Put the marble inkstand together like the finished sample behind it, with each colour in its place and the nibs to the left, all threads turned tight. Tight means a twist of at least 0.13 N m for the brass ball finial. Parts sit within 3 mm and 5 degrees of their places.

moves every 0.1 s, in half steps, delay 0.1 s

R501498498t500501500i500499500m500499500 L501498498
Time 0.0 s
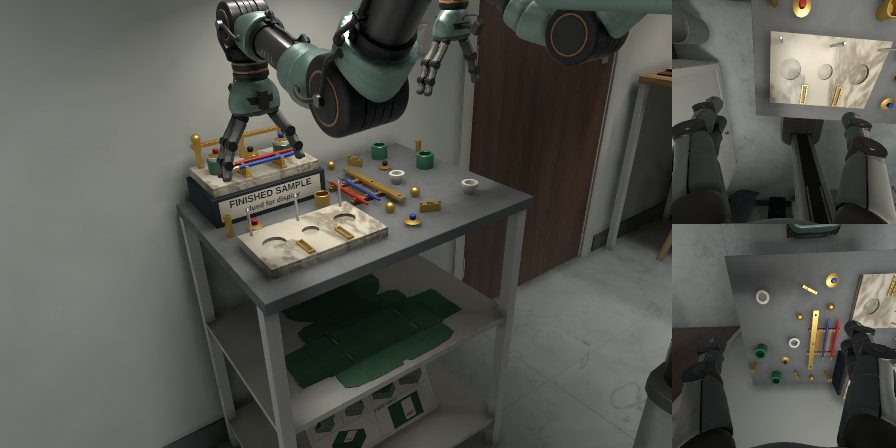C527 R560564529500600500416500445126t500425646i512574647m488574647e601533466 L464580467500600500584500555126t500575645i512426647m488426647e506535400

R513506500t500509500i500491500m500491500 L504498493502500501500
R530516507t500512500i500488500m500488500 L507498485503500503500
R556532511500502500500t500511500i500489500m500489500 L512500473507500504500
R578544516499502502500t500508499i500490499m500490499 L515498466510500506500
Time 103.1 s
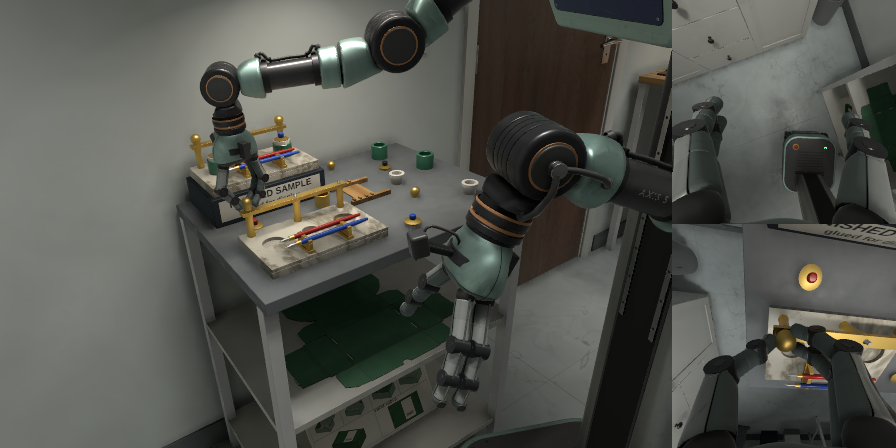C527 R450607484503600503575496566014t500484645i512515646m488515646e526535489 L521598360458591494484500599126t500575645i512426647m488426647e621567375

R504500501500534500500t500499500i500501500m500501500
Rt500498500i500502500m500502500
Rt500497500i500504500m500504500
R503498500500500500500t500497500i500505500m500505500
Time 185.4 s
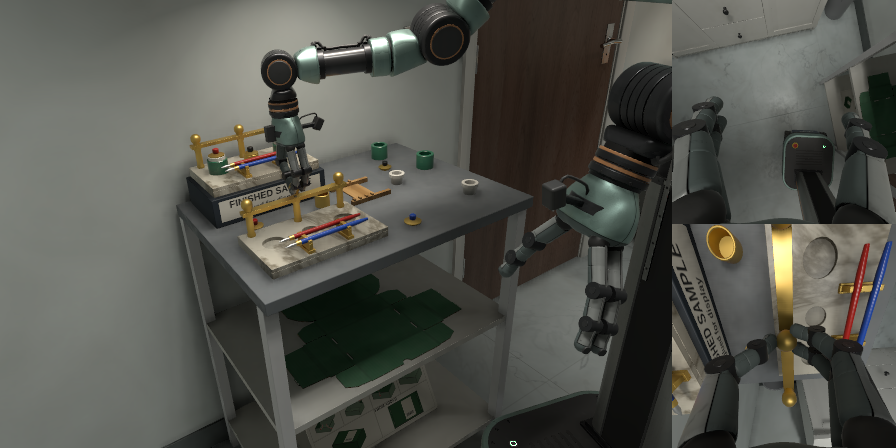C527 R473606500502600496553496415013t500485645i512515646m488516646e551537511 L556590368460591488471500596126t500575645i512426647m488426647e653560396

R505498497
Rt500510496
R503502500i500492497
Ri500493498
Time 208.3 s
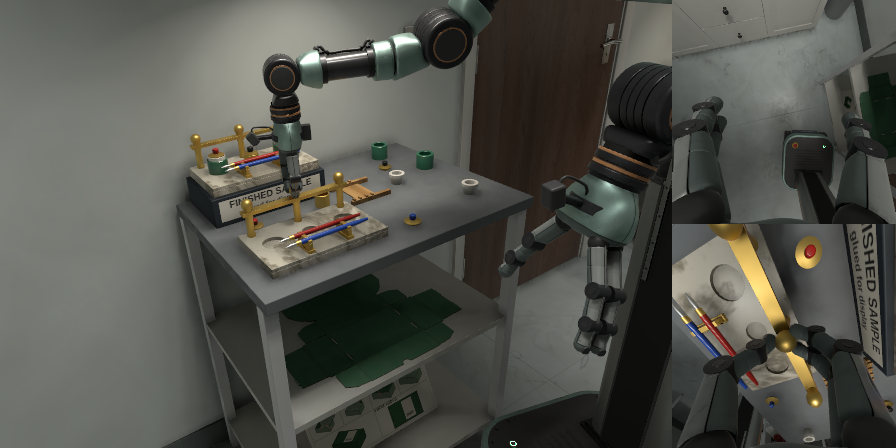C527 R473607498501600500491501600014t500484645i512514646m488516647e552538510 L555590368460591488471500596126t500575645i512426647m488426647e653560396

R503496503500620500500
R503496503500618500500
R503496503500620500500
R503496503500610500500t500511496i500494498m500490496
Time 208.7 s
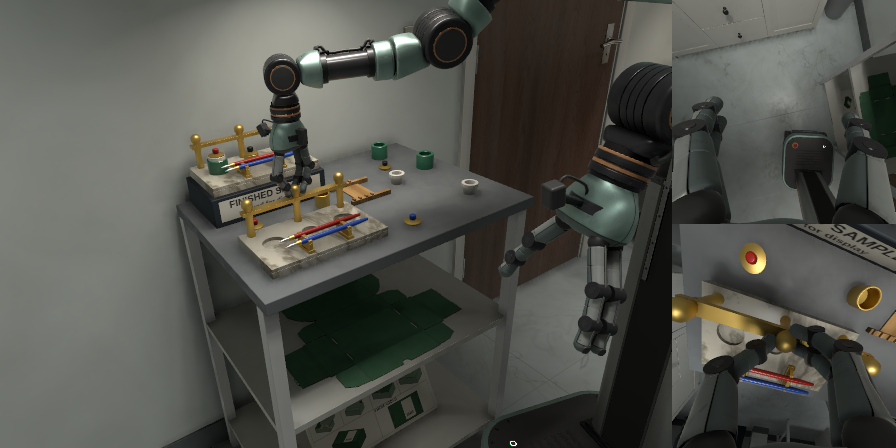C527 R473607498500600499567501575014t500484645i512514646m488515647e552538510 L556590368460591488471500596126t500575645i512426647m488426647e653560396

R504496501500578500500t500504499i500498499m500496499
R504496501500536500500t500499500i500501500m500501500
R503496500500510500500t500498500i500502500m500502500
R503498500t500497500i500504500m500503500
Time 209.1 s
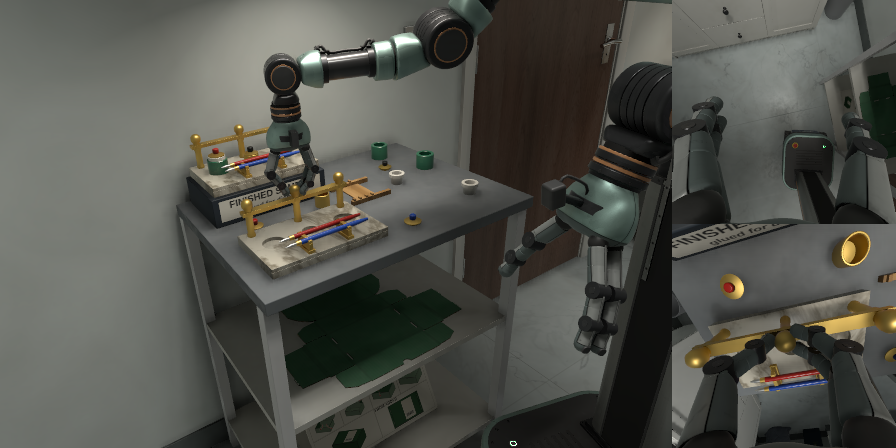C527 R473607499499600499593501537017t500482646i512515646m488517647e552539510 L556590368460591488471500596126t500575645i512426647m488426647e653560396

Rt500497500i500505500m500504500
Rt500495500i500506501m500505500
Rt500497500
hold
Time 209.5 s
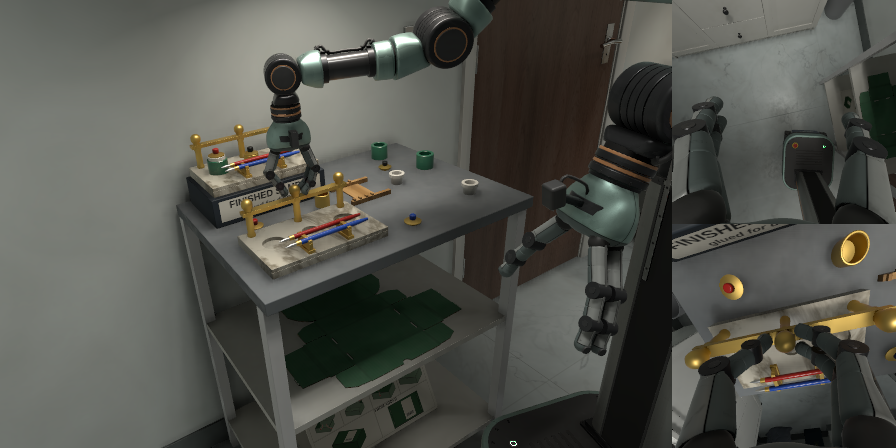C527 R473607499500600499593501537026t500478646i512520646m488521647e552538510 L556590368460591488471500596126t500575645i512426647m488426647e653560396

R503496500500476500500
R504496498500430500500i500501500
R504496498500394500500
R504498498500384500500
